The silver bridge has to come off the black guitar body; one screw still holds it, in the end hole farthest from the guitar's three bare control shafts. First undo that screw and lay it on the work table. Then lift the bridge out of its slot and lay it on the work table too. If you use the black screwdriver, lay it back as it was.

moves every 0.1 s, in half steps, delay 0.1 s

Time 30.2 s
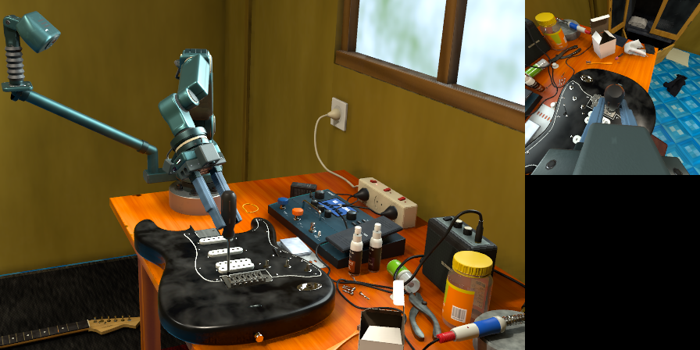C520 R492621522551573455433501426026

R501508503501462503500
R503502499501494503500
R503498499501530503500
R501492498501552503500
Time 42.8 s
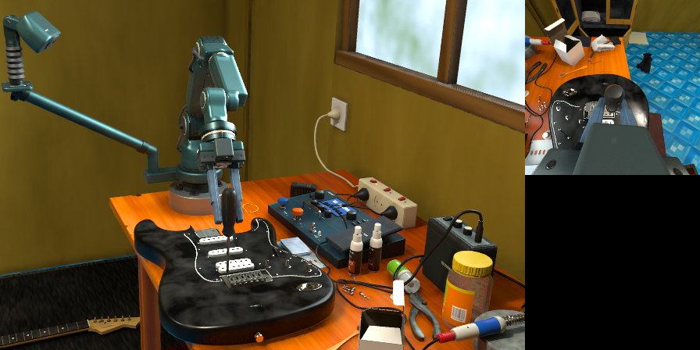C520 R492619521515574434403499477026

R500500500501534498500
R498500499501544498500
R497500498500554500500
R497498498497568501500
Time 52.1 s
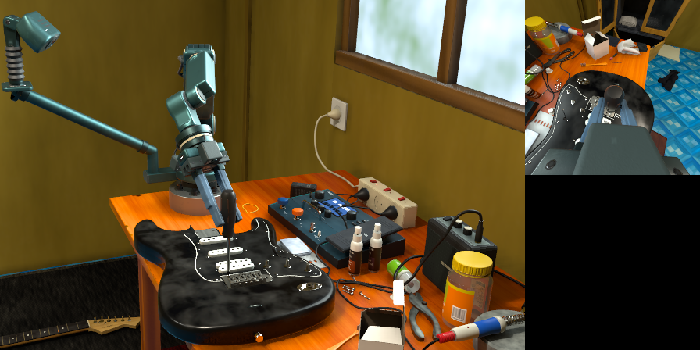C520 R492620522546573449425501434026

R499512504501436503500
R501508503501462503500
R503504499501492503500
R504498498501526503500
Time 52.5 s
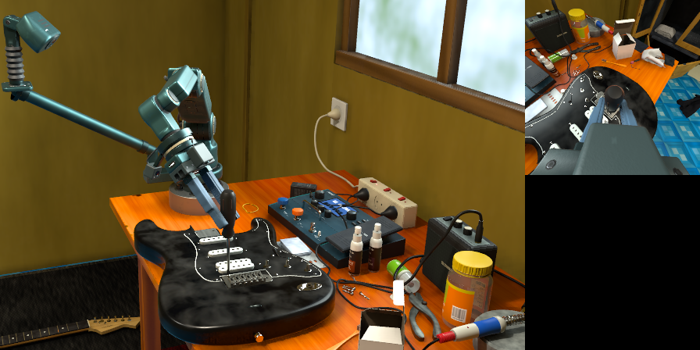C520 R492620522559573465449500414026

R504492498501552503500
R501490498499568502500
R498492499500574500500
R496498499500570500500
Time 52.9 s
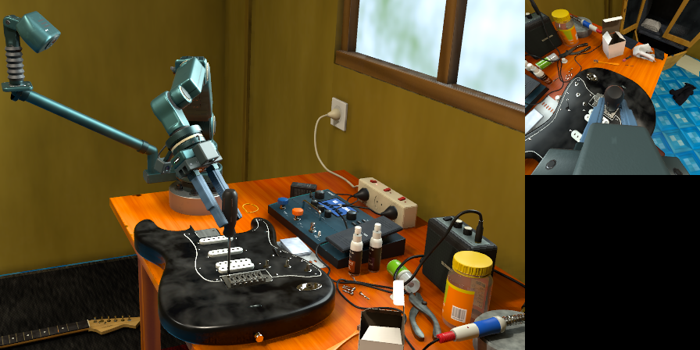C520 R493619521546574451427500431026

R498498499500562500500
R498498499500552500500
R498498499500544500500
R498498499498538499500
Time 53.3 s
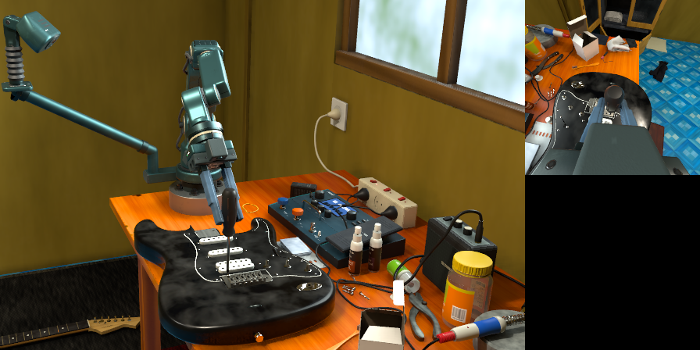C520 R492619521526574438408499460026

R499498497498536499500
R501498498498532499500
R501498498500532500500
R500498500500532500500
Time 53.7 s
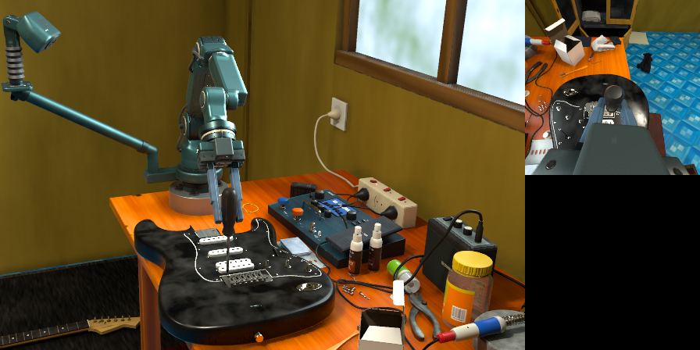C520 R492619521514574434402499479026

R500500500499536497500
R497500501499544497500
R498500499498556499500
R497498498500566500500
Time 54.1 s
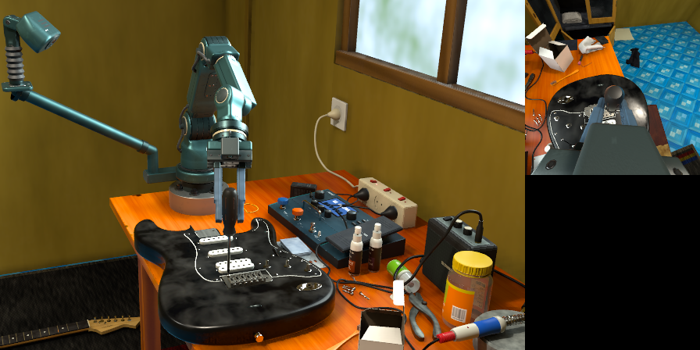C520 R492619521500574433400500500026

R497498498497576501500
R496498499498578499500
R497500501497576501500
R498502503498560499500
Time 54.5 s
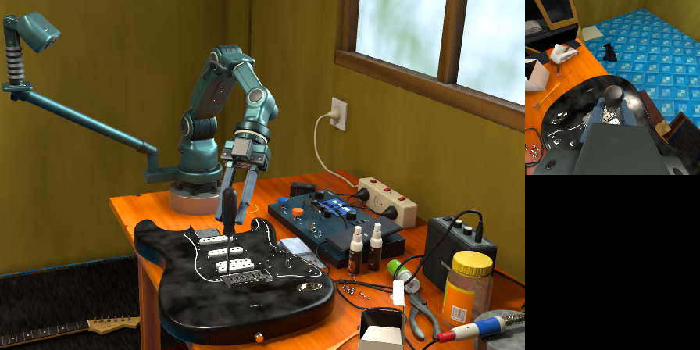C520 R492618521472574438409500541026

R499502504500536500500
hold
hold
hold
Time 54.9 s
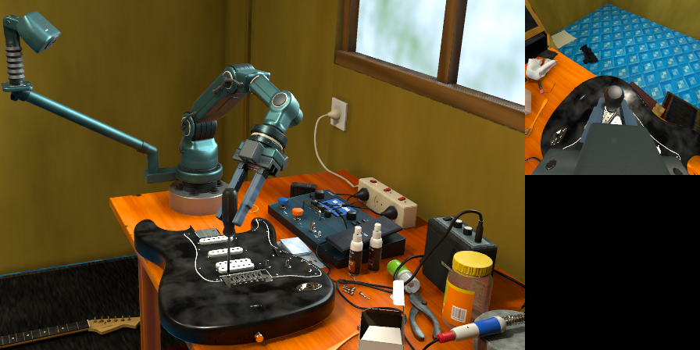C520 R491619521460573445419500559026

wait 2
R498502499
R498510499
R500516500500496500500
R503514499500478500500
R503510502500458500500
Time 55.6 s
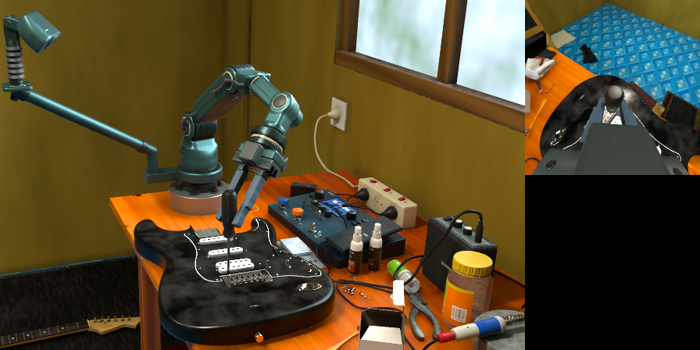C520 R491620521461573445419500558026

R503510502501438498500
R502512504503428499500
R502512504503424499500
R504512505503426499500
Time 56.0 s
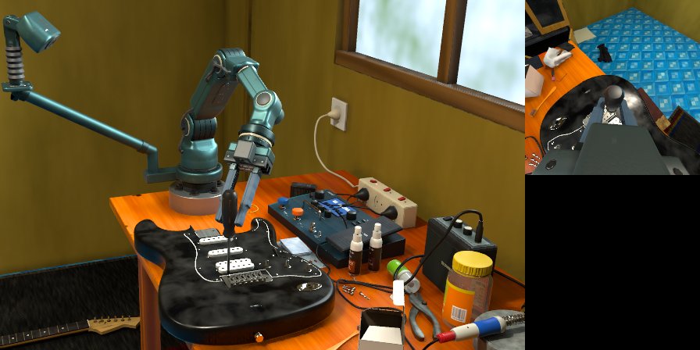C520 R492620521481573434404500529026

R502512504504436501500
R501512506504446501500
R499512504504456501500
R499512504503464502500
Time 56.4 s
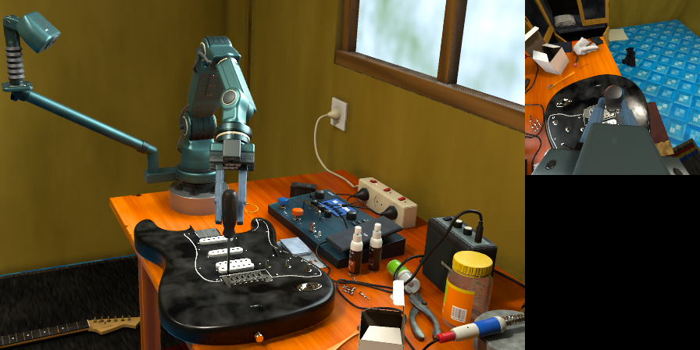C520 R492620521505573432400500494026

R499512504503468502500
R499512504503468502500
R499512504503466502500
R499512504503464502500
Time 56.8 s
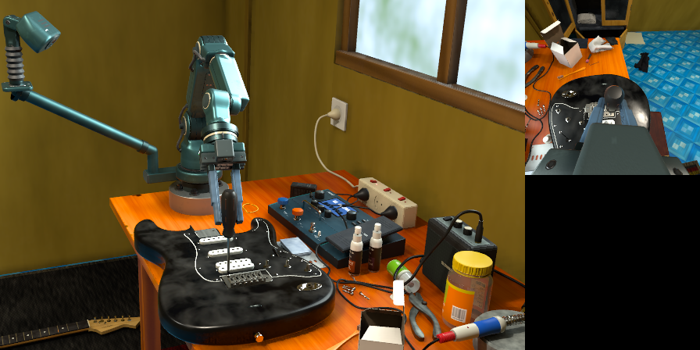C520 R492620522517573433403501476026

R501512503505462503500
R501514503504456505500
R501514503504446505500
R501512506502436504500
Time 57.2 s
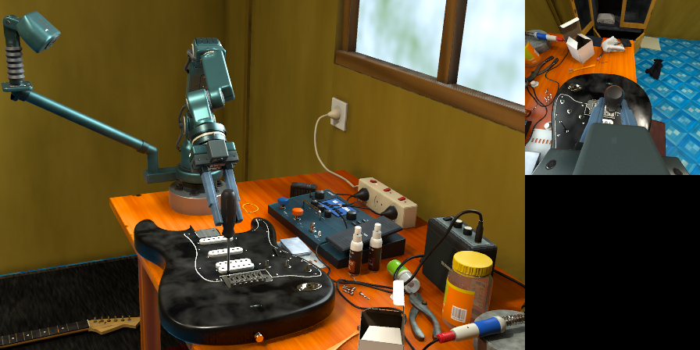C520 R492620521529573438409501459026

R499512504502428504500
R499512504501426503500
R501512503501430503500
R501512503501438503500
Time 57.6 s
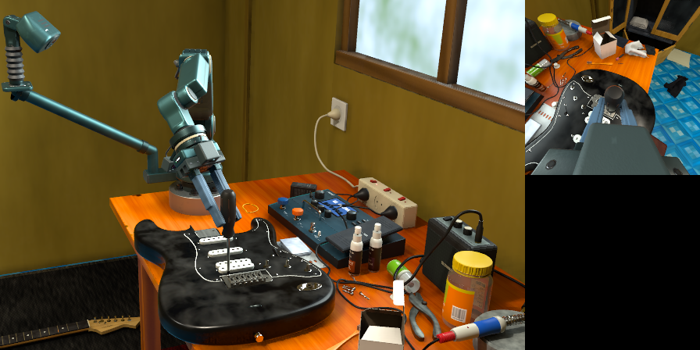C520 R492620522552573455433501425026

R502508501499462504500
R503504499501492503500
R504498498501526503500
R502492497501552503500
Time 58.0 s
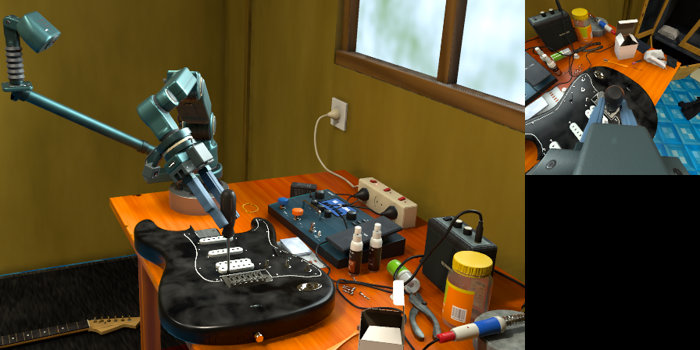C520 R493620522559573465449500414026

R502490497501568503500
R498492499500574500500
R497498501500570500500
R497498501500562500500
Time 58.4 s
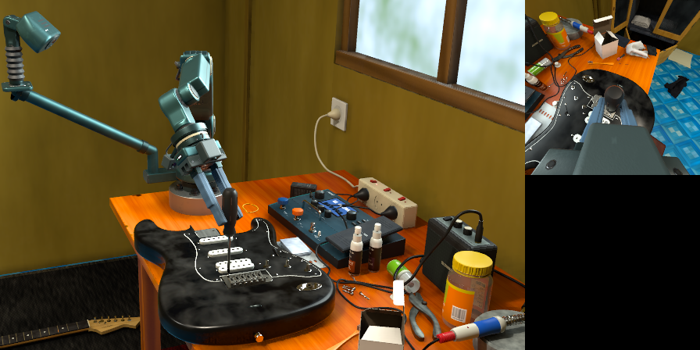C520 R493619521541574447420500439026

R498498499500552500500
R499498497500544500500
R499498497498540499500
R498498499498536499500
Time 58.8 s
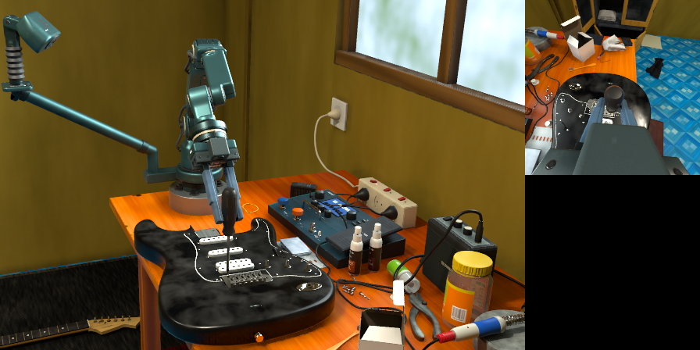C520 R492619521523574437406500465026

R500498500498534499500
R500498500500532500500
R500500500500532500500
R498500499500536500500
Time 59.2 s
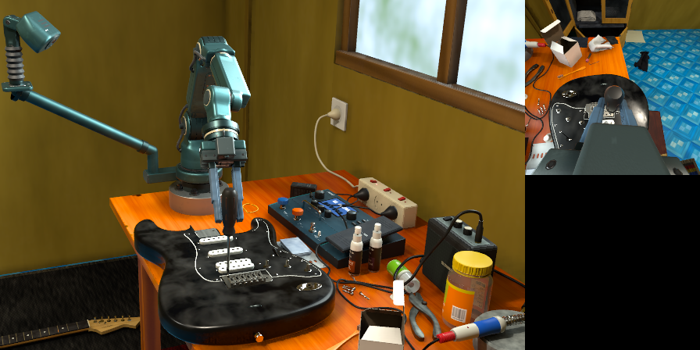C520 R492618521510574434401499484026

R498500499498544499500
R498500499498556499500
R497498498498566499500
R497496498498576499500
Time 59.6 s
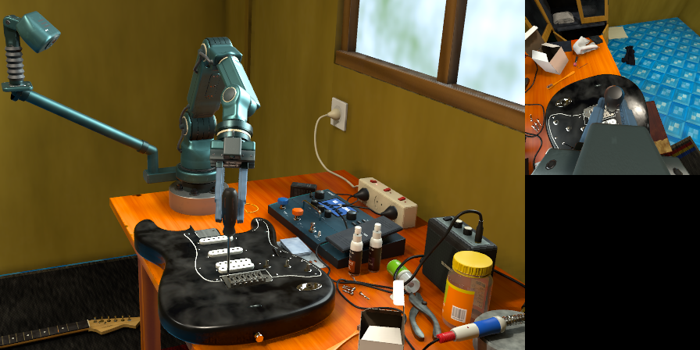C520 R492619521496574433400499505026

R497498498498576499500
R497500501498574499500
R498502503500558500500
R498502503500536500500
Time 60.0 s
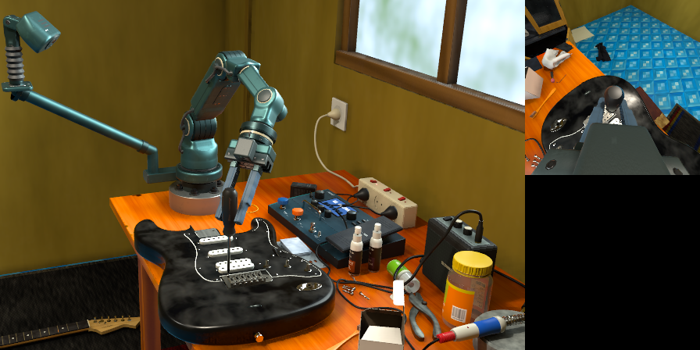C520 R492618521469574440411500545026

R499500502
hold
hold
hold
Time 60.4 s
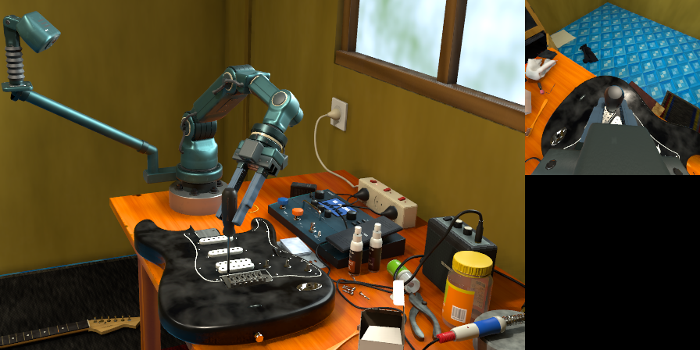C520 R491619521460574446419500559026

hold
R500502500
R500510500
R500516500500498500500
R502514501500480500500
R503510502500458500500
R503510502500438500500
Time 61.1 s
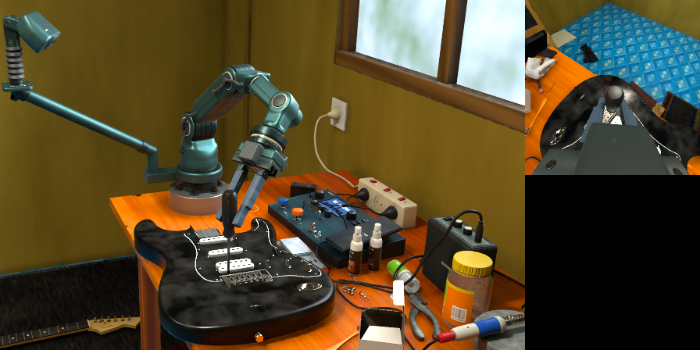C520 R491619521463574443416500555026

R504512505501426498500
R504512505503424499500
R504512505503426499500
R502512504504436501500
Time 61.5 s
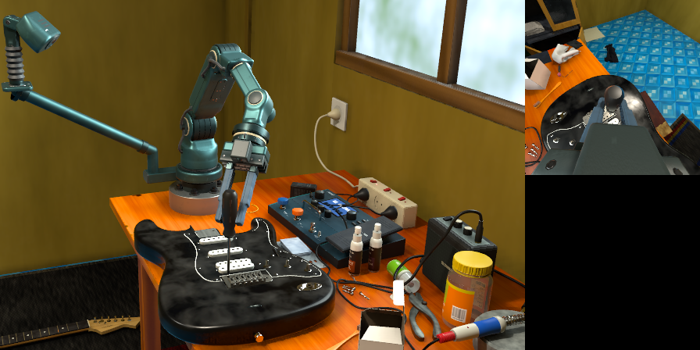C520 R492619521484573433403500523026

R501512506504446501500
R499512504504456501500
R499512504504464501500
R499512504504468501500
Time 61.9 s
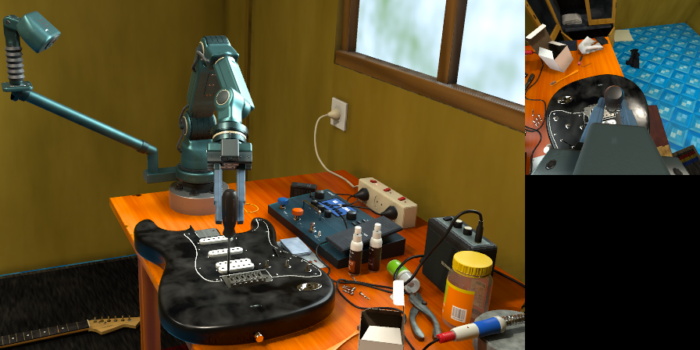C520 R492619521506573432400500491026

R499512504503468502500
R499512504503466502500
R499512504503464502500
R499512504505460503500
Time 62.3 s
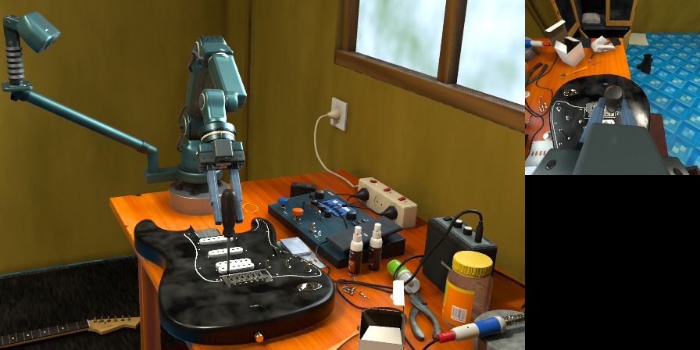C520 R492619522520573434404501471026

R499512504505456503500
R501512503505446503500
R501512503502436504500
R502512504502428504500
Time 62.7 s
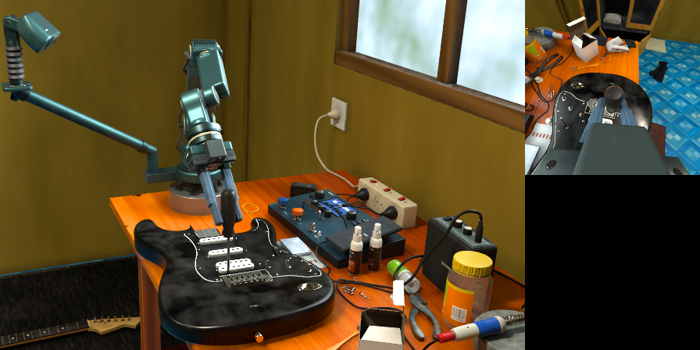C520 R492619522536573442414501448026

R502512504501424503500
R501512503501430503500
R499512504501438503500
R501508503501464503500
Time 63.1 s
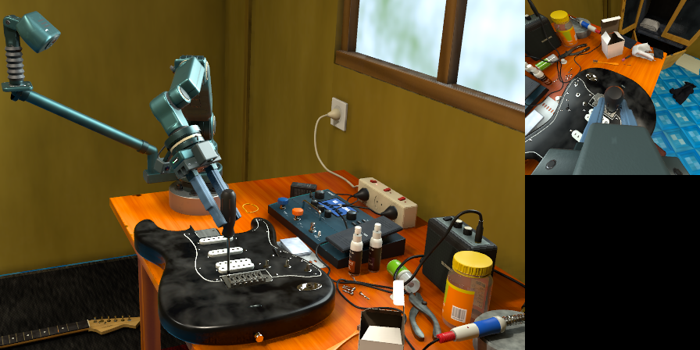C520 R492619522555573460441501419026

R503502499501496503500
R504498498501530503500
R502492497501554503500
R501490498499568502500
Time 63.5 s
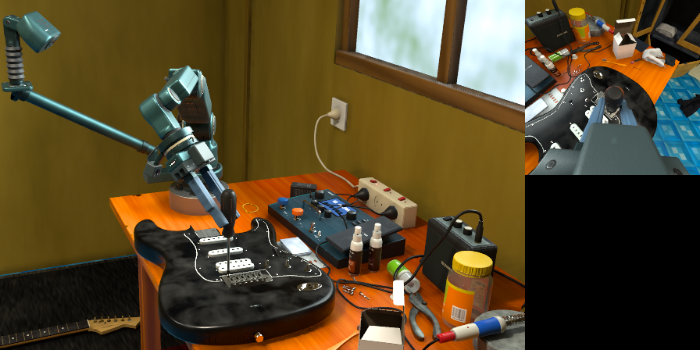C520 R493619522556574463445501417026

R498492499500574500500
R498496499500568500500
R497498498500560500500
R497498498500552500500
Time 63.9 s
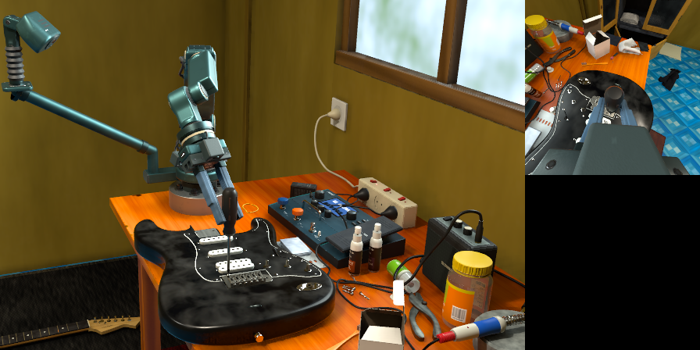C520 R493618521535574443415500448026

R498498499500544500500
R500498500498540499500
R500498500498536499500
R500498500498534499500
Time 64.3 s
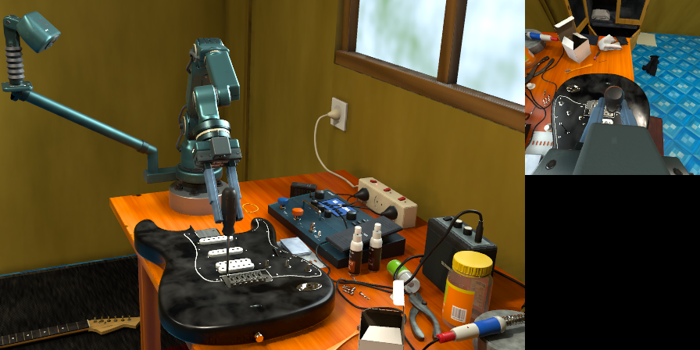C520 R492618521519574436404499471026

R499500497498532499500
R498500499500534500500
R498500499500536500500
R498500499500546500500
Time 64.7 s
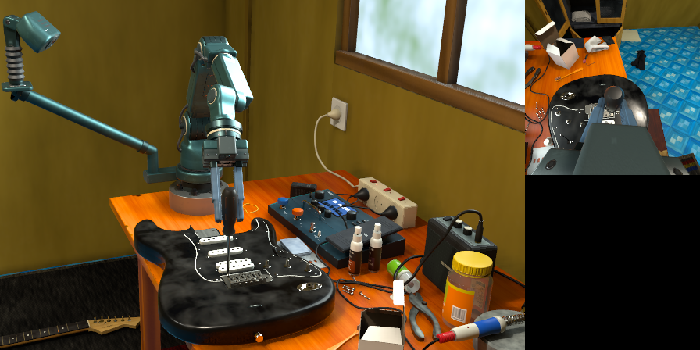C520 R492618521509574433401499487026

R498500499498556499500
R498498499498568499500
R497496498498576499500
R496496499498576499500
